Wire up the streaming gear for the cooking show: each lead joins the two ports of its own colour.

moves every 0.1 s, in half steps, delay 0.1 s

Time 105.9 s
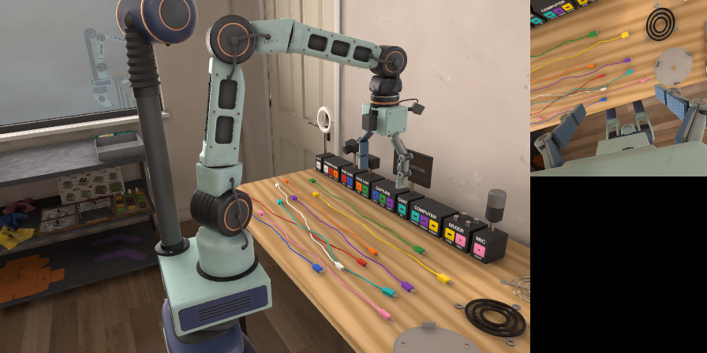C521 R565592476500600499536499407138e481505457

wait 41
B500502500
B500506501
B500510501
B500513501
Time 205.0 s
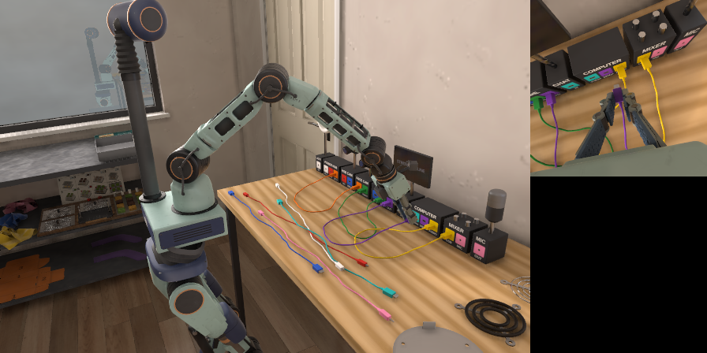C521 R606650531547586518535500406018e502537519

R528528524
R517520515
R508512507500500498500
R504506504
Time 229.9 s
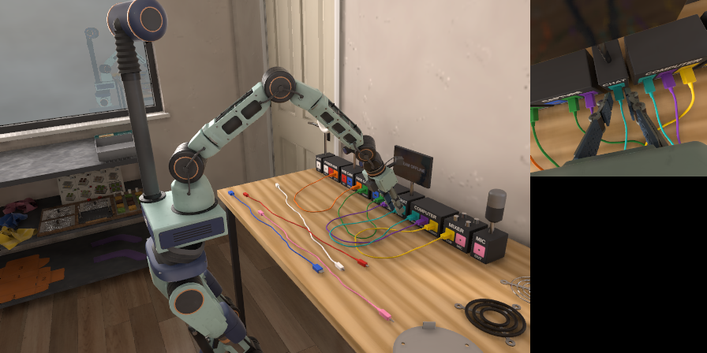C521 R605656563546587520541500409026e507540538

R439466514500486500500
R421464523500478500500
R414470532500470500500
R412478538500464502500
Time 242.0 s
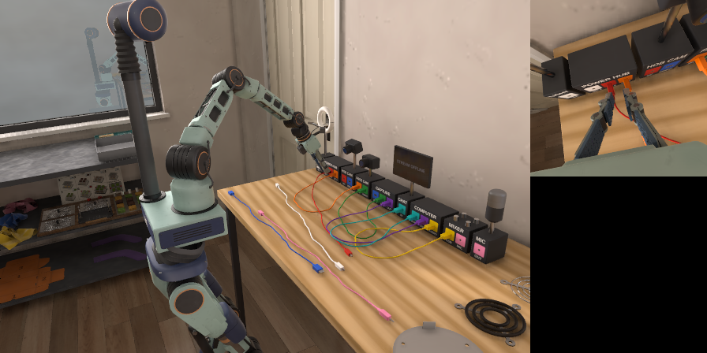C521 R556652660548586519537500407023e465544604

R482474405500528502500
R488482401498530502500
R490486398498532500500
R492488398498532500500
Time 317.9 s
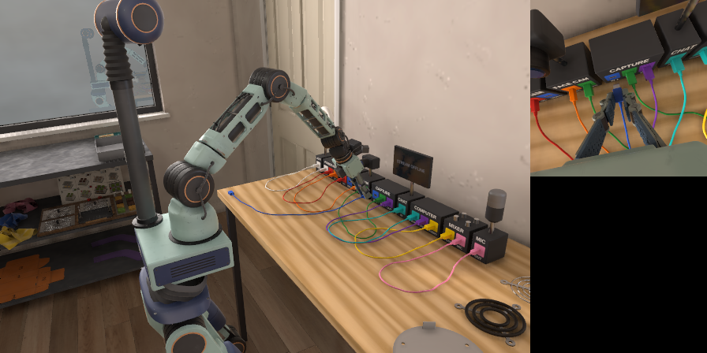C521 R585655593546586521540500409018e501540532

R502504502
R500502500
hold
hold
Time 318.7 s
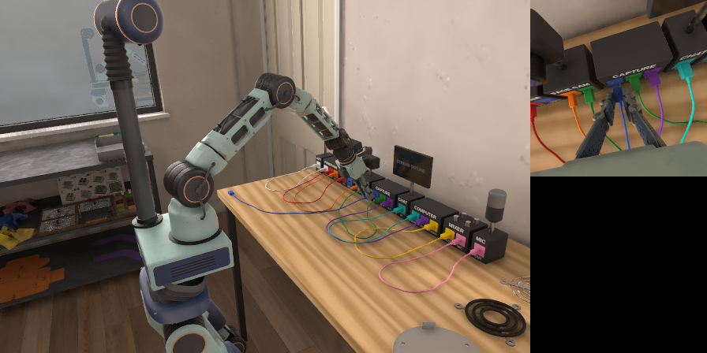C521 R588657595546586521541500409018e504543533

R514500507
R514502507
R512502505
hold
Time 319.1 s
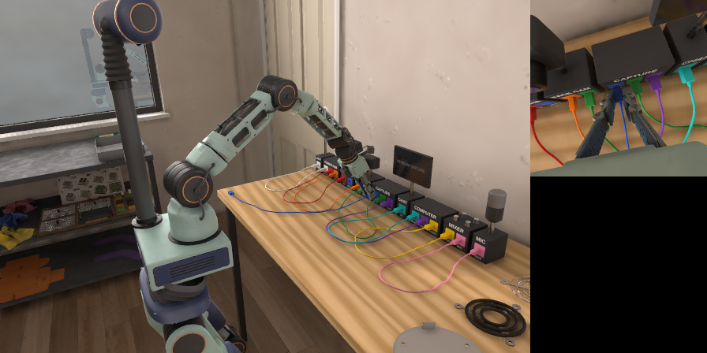C521 R590657596545587520542499409018e506545533

hold
R516504507
R523504509
R525504510
R527504512
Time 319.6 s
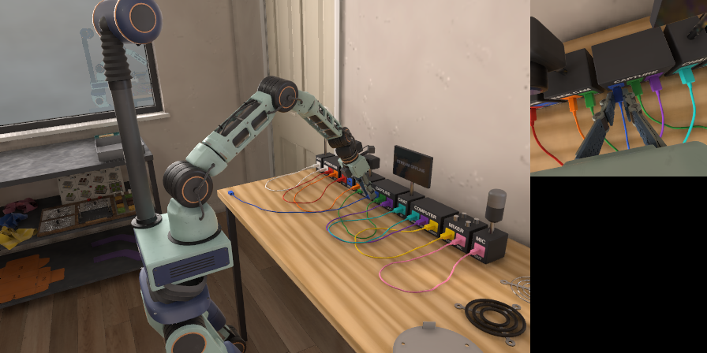C521 R590657596545587520542499409018e507546532

hold
R516504507
R508504503
R500504500
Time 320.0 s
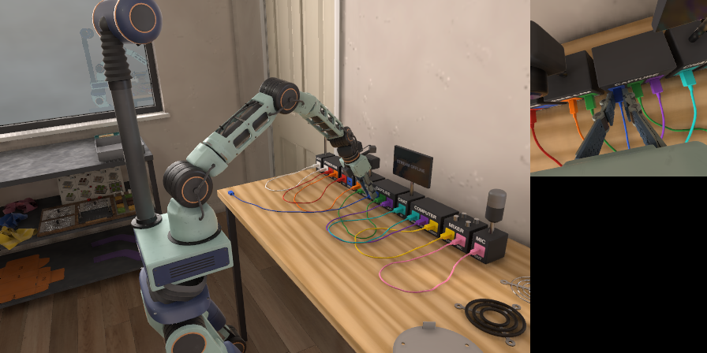C521 R591657596545587520542499409018e507547532

R496504498
R494502498
R494502498
hold
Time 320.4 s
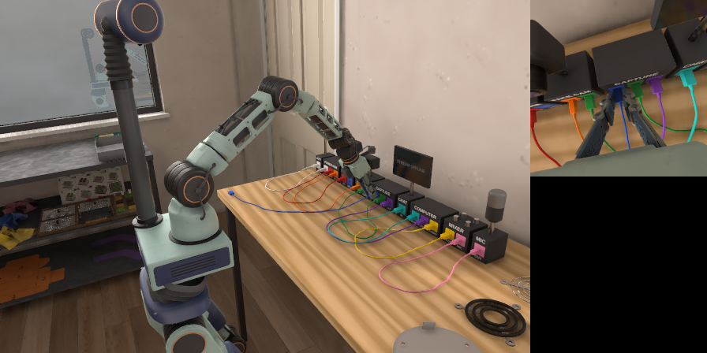C521 R591657596546586521542499409018e506545533

hold
R494502496500502500511
hold
hold
hold
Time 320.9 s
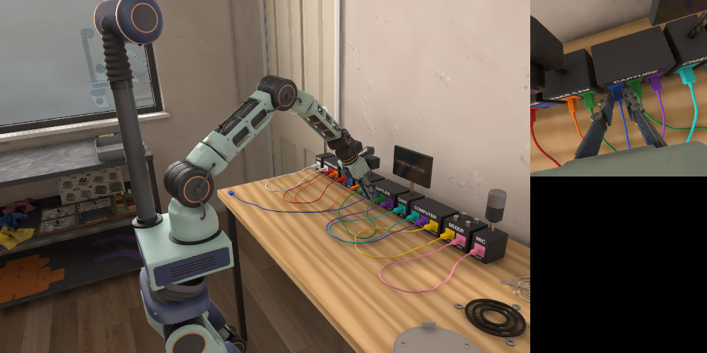C521 R590657596547586521541499409029e505545533

R494496500
R482486501498498500500
R460474503498492500500
R436466506500484500500
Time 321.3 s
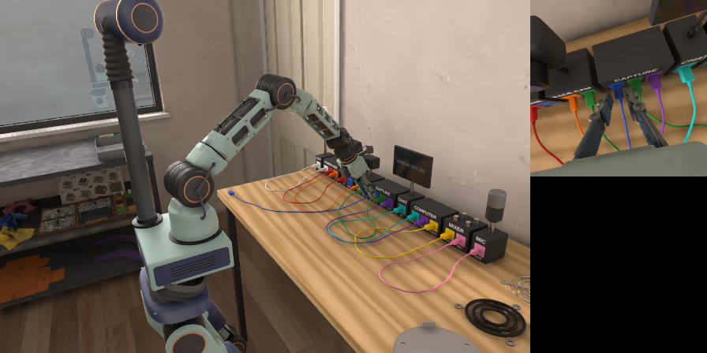C521 R588656596547586520542499409029e504543533

R417464511500476502500
R409470520500470502500
R405478524500464500500
R404484528500462500500
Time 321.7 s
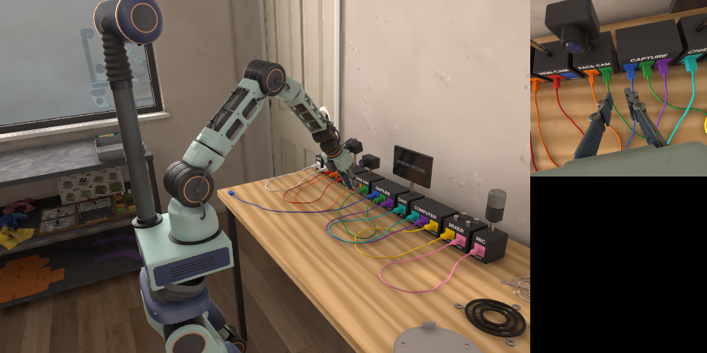C521 R572648598542586528557499418029e496532528

R404488530498462502500
R404492532498462502500
R404494534500464502500
R404494536500462502500
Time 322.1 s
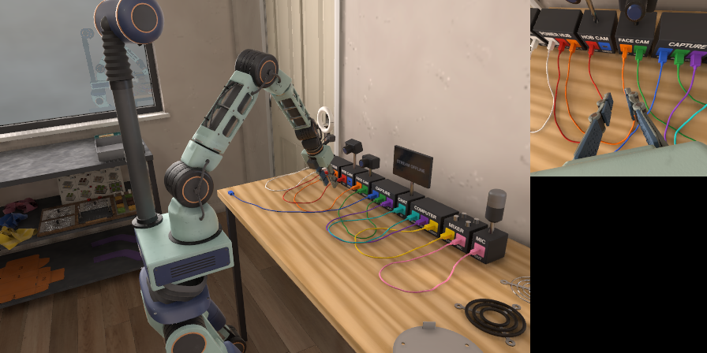C521 R550646604533586538578498437029e492526523

R406498534500462502500
R404500534500462502500
R404500536500462502500
R404502536500462502500
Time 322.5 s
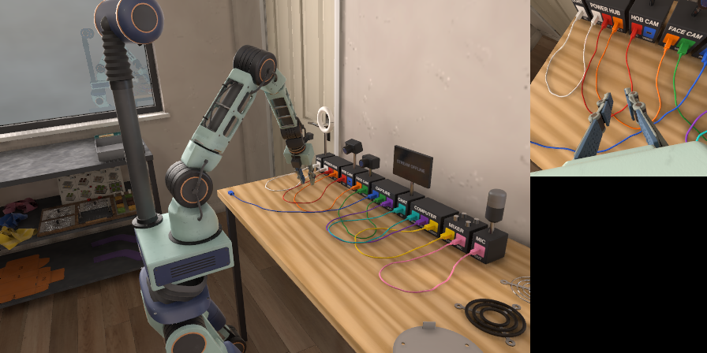C521 R529645611520586546592499461029e491524519

R406504534500464502500e520514495
R404504536500462502500e522518501
R404506538500462502500e522520507
R404508538500462502500e523524515
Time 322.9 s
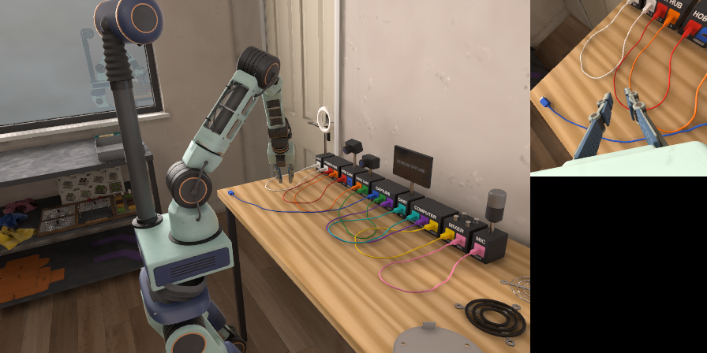C521 R508645619506587550599499489029e494526519

R404510536500462500500e525528518
R404510538500462500500e526532524
R406512538500464502500
R408514538500464502500
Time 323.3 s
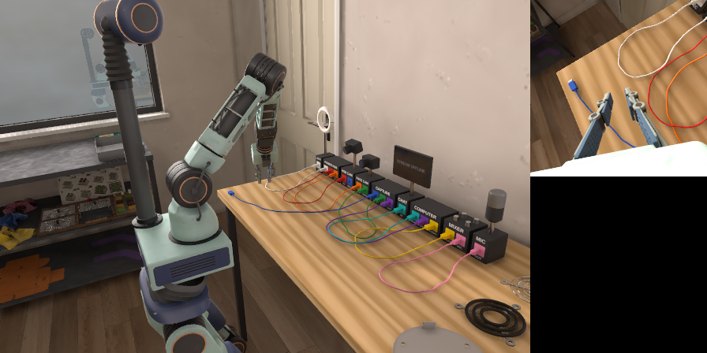C521 R486647627492587549598499518029e498531523

R408516536500462502500
R408522536500462500500
R418526533500468500500
R430530527500474502500
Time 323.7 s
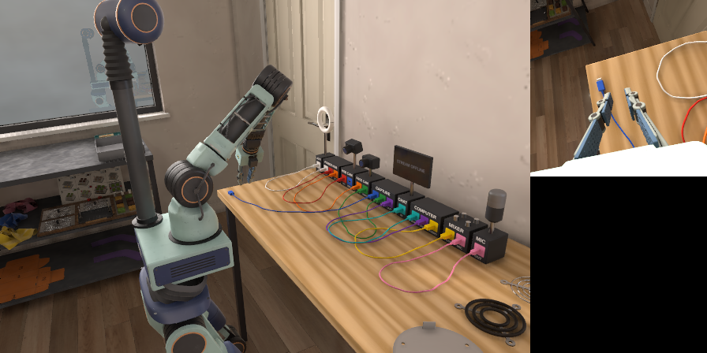C521 R466651634478587544589500545029e502541533

R451526519500480502500
R475520512500490500500
R488510505
hold
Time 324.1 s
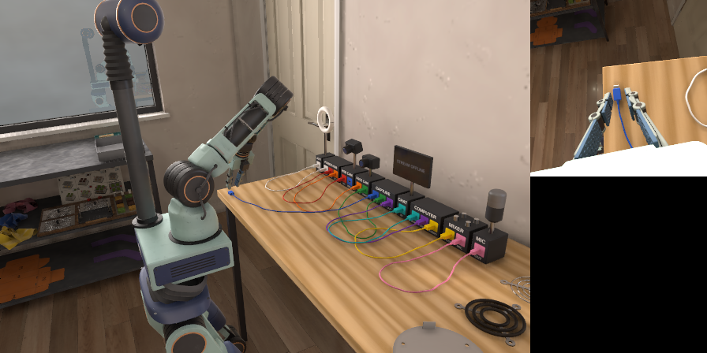C521 R455656639471587540582500558029e502549541

hold
hold
R496508500502506500500
R492516503502514500500
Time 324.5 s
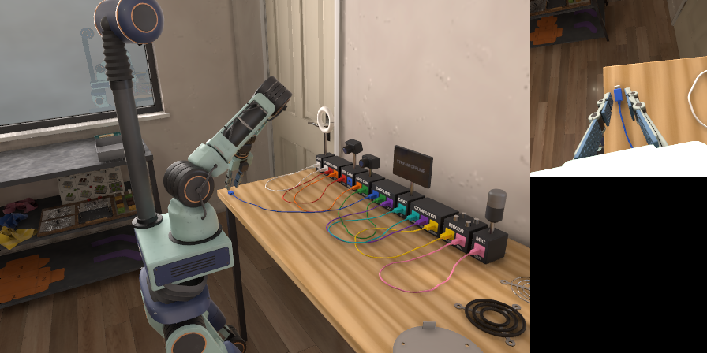C521 R454657639472587540582500558029e502549541

R492526503500516500500
R494532500500514500500
R496528500502510500500
R498518500
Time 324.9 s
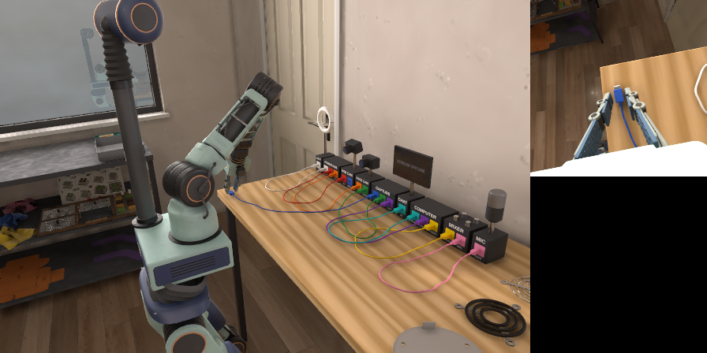C521 R452662639476587544587500549029e495545546

R500508500500500500500
hold
hold
R502506500498500500490
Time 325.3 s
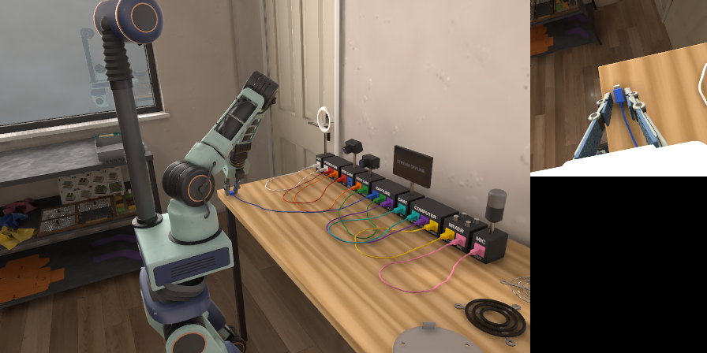C521 R452664639476586545588500547029e493545547

R502506500498500500490
R500506498500500500490
R496504496500500500481
hold
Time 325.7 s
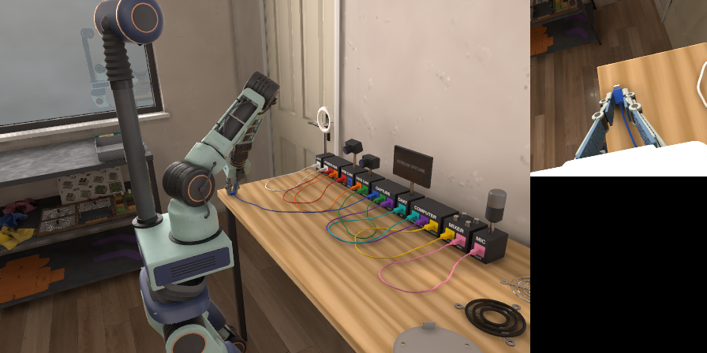C521 R453664639476586545588500547019e493545547

hold
hold
hold
hold
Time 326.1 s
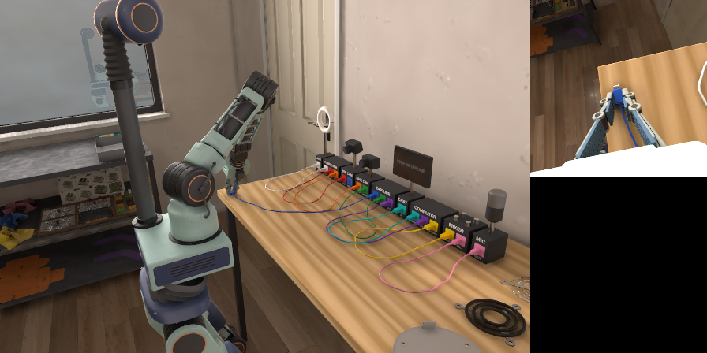C521 R452664639476586545588500547018e493545547

hold
R504492498498502500500
R514478497498506500500
R532458496500514500500
R546448493500524500500
R564450492500530500500
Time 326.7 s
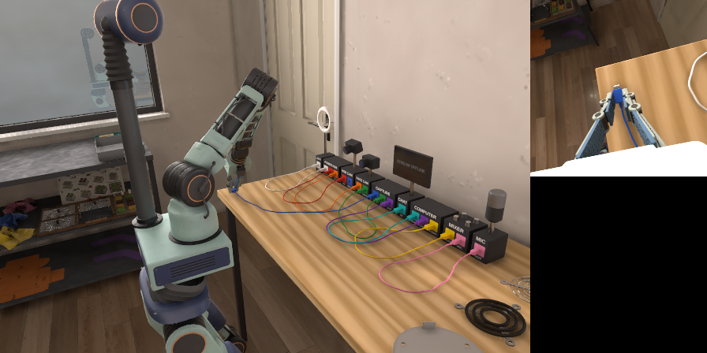C521 R456659639479586546591500542018e493541544

R576458491500534500500
R583466489500536500500
R583474489500536500500
R584480491500536500500
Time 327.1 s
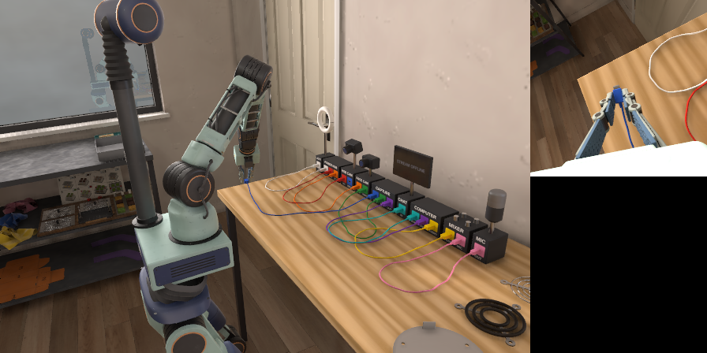C521 R472650637491586550598500518018e488531536

R586482491500538500500
R588484490500538498500
R588488490500536498500e484490499
R590492490500536500500
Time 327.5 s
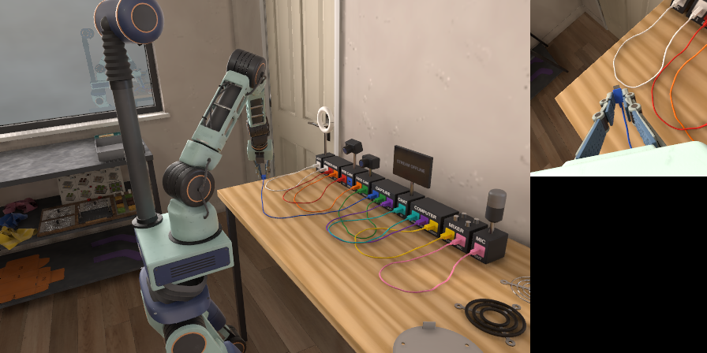C521 R491646635505586550599501489018e484527534

R592494490500536500500
R588496490500536498500
R588498492500538498500
R588500492500538498500
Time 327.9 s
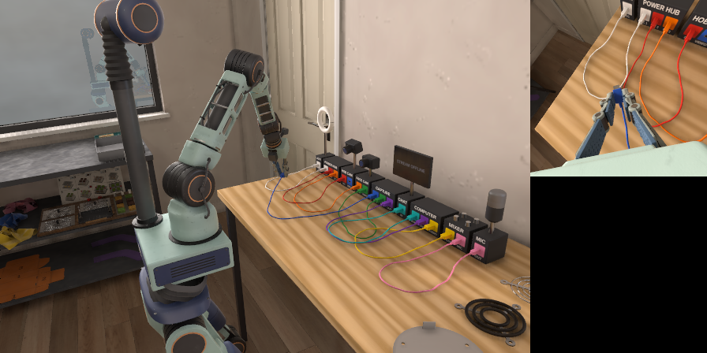C521 R510644633518586547593501463018e483527535

R588502490500536500500
R590506492500536500500
R590508494500536498500
R588512494500538498500
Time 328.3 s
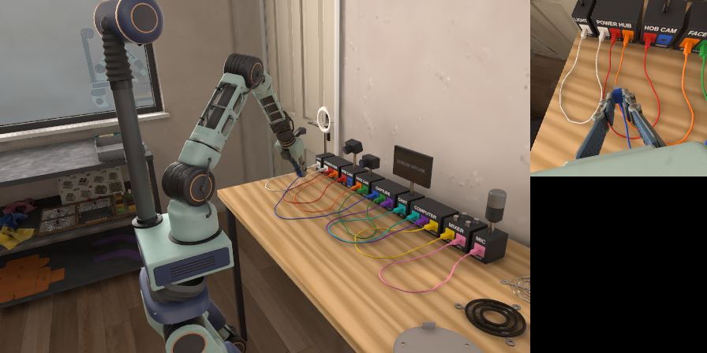C521 R530645632530586540579501439018e483530540

R586512495500536498500
R586516497500536498500
R584522499502536500500
R580528501502532498500
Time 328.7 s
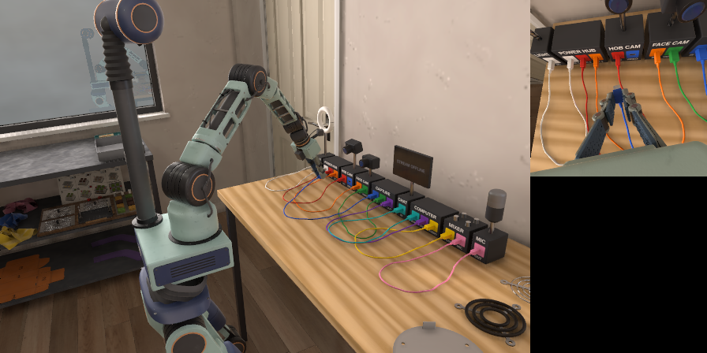C521 R550648631541586530558500419018e485538547

R572530503500524498500
R559530506500514498500
R544528505500506500500
R528520504502502500500e522530503
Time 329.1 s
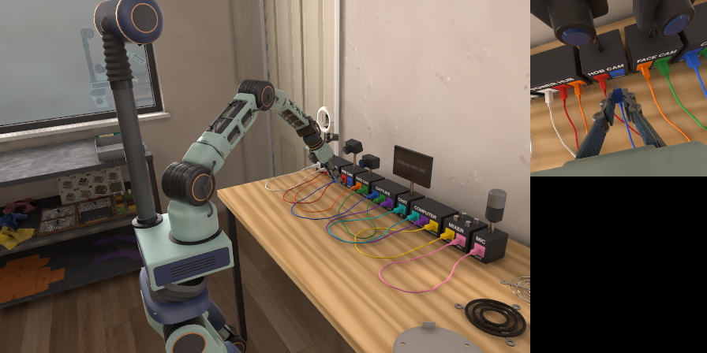C521 R565654632546586521542500409018e490550554

R514512503e514516499
R504504504e506506500
hold
hold
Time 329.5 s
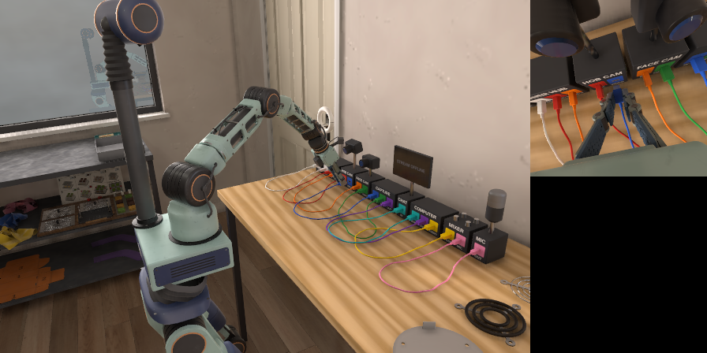C521 R569657633546586522541501409018e494555554

hold
R506498500498500498500
R512496501
R514498503
R514498503
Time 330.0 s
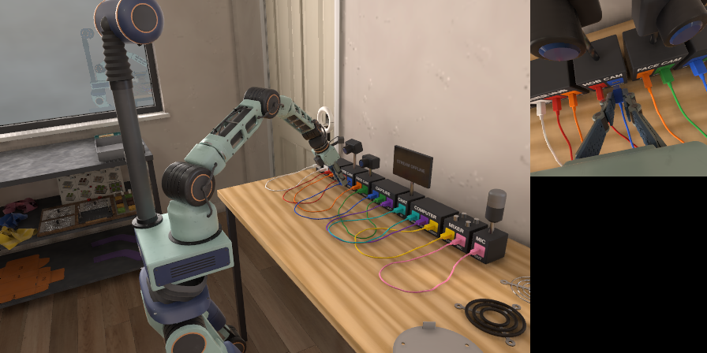C521 R570657633547586521541500409018e494556554

R514498505
R514500507
hold
R508500503500500498500
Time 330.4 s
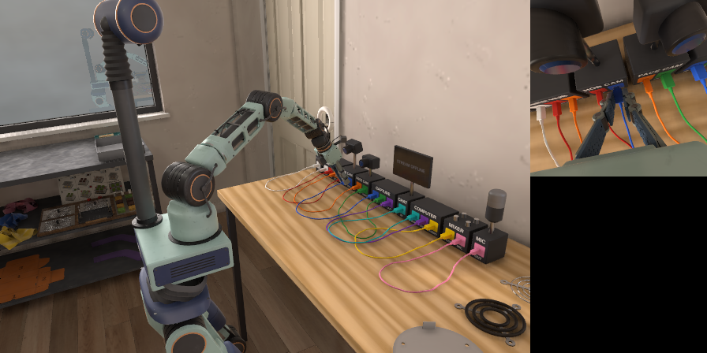C521 R573657634546586521541499409018e496558555

R508500503
hold
R510500503
R514500505
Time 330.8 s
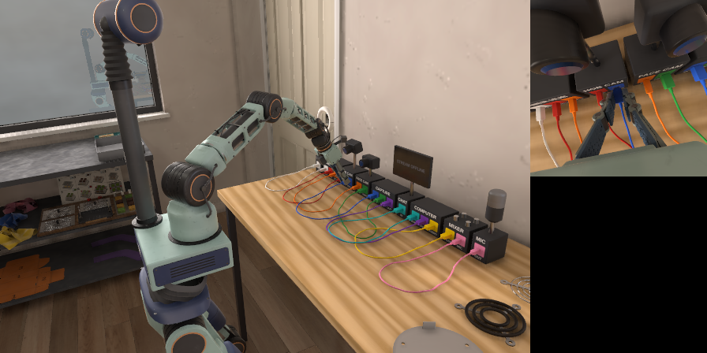C521 R573657634546586520541499409018e496559555

R521500509
R525500510
R525500508
R520500507
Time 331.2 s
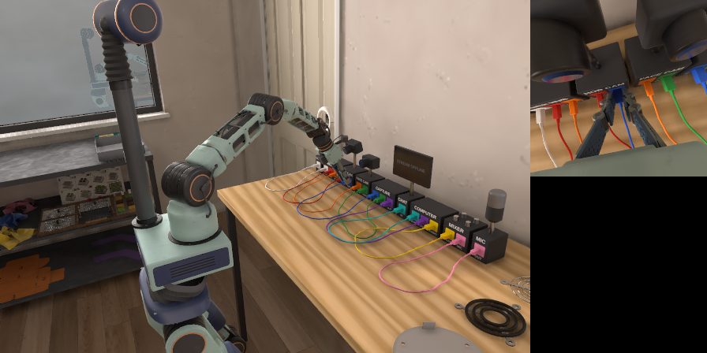C521 R574657635546587519541499409018e497561555

hold
R512500503
R504500500
R500500498
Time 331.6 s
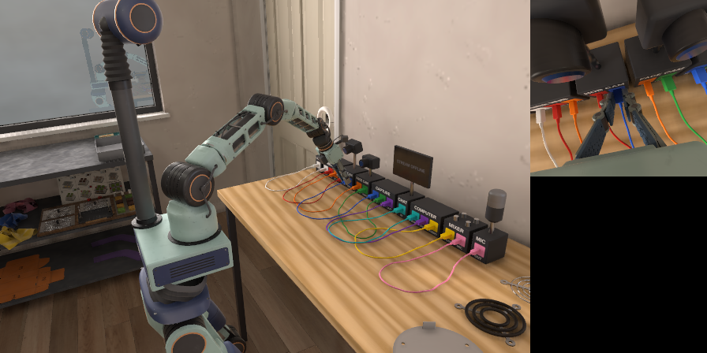C521 R574657635546587520541499409018e497561555

R496500498
hold
hold
R498500496500500500511
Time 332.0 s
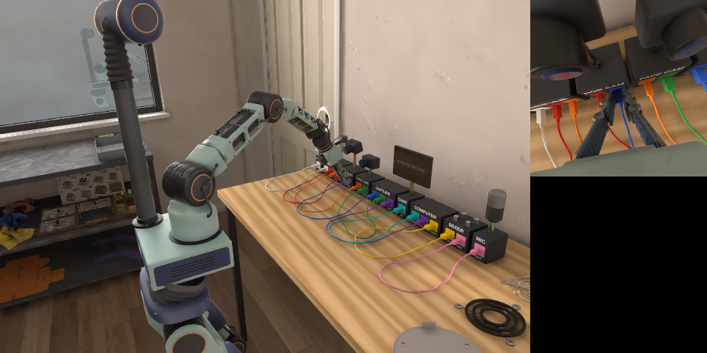C521 R574657635547586521541499409018e496559555

hold
hold
hold
R498498500
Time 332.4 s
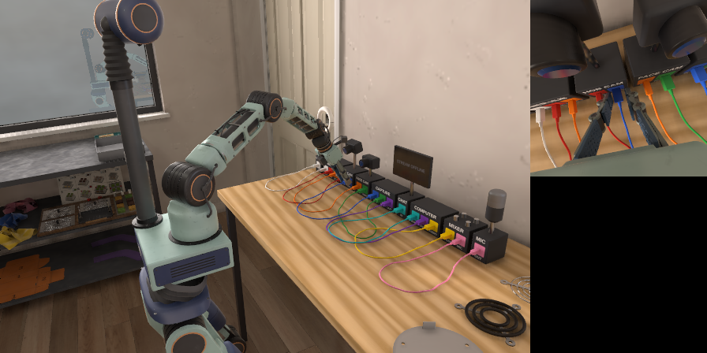C521 R574657634547586521541499409029e496558555

R492488497
R483476491
R471458480
R460444466
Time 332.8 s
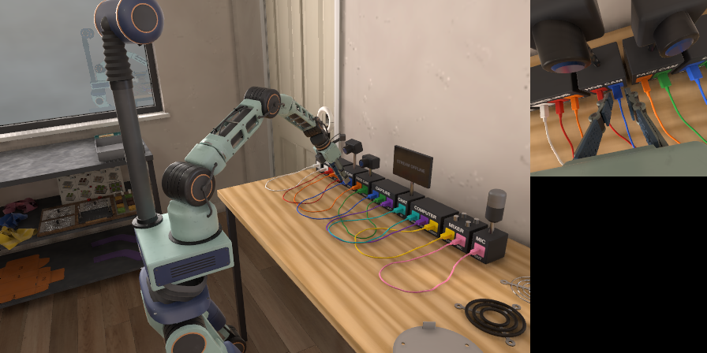C521 R571653633547586521541499409029e494555554

R451438451
R446438443498500502540
R448444435498500502540
R448450431498500500540
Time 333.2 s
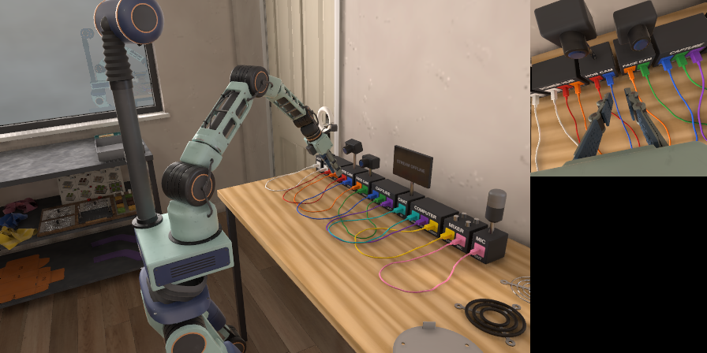C521 R560640622547586521542500409032e486537546

R447456427498502500540
R447458425498502502540
R451462421498500502540
R453464419498500502540
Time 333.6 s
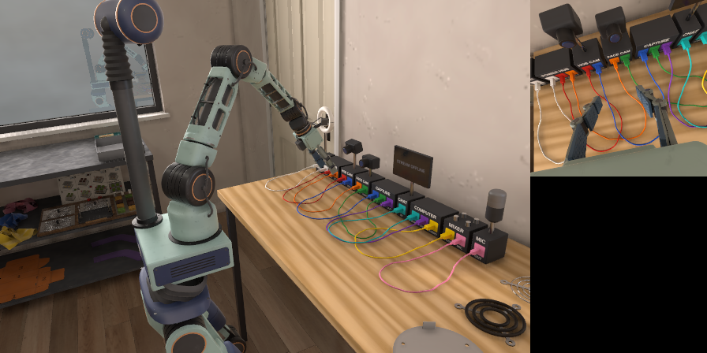C521 R549630606547586521541500409084e475522534

R453468423498502500540
R460474430498502500533
R471482448
R482490465498500502500
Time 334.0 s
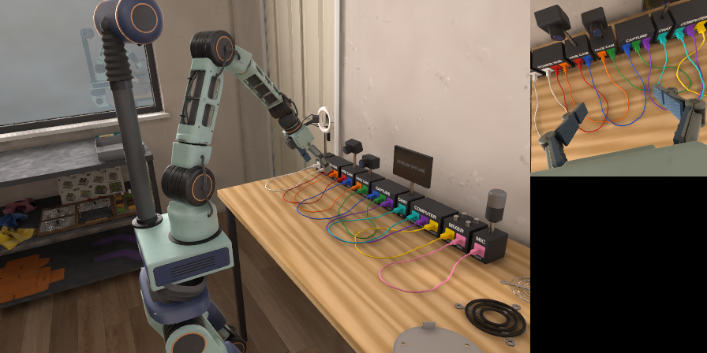C521 R540623589548585521541499409138e464512520

R491496485
hold
hold
hold
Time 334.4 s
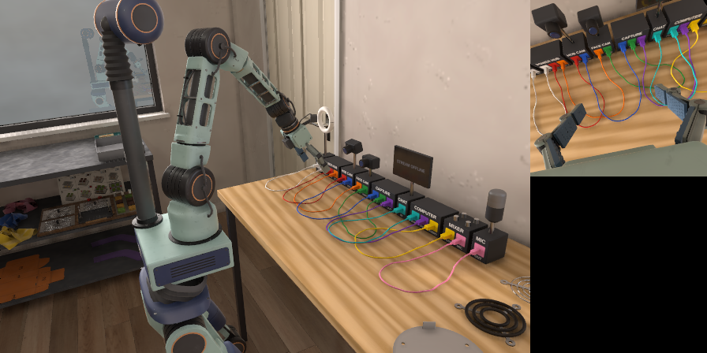C521 R538622586547586521541499409138e462510516

hold
hold
hold
hold
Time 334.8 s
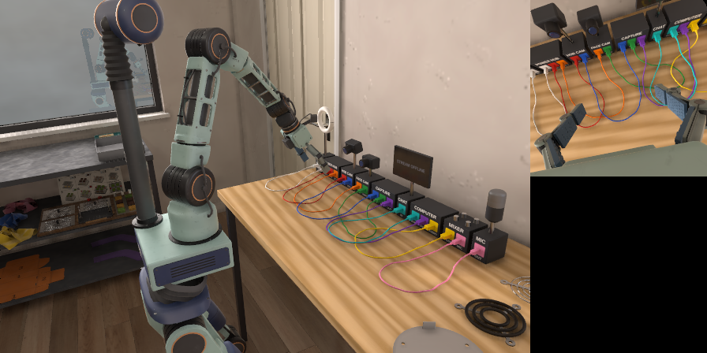C521 R538622586547586520541499409138e462510516

hold
hold
hold
hold
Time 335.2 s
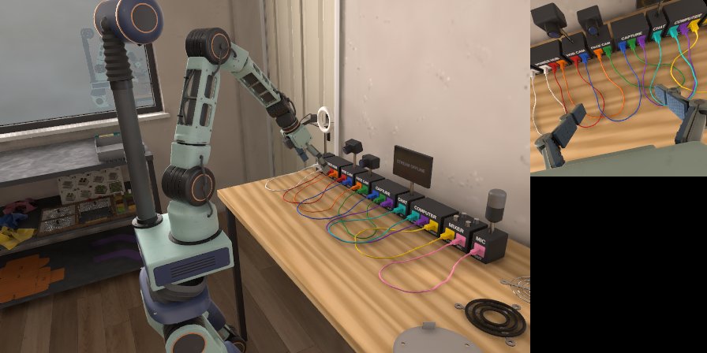C521 R538622586547586520541499409138e462510516

done
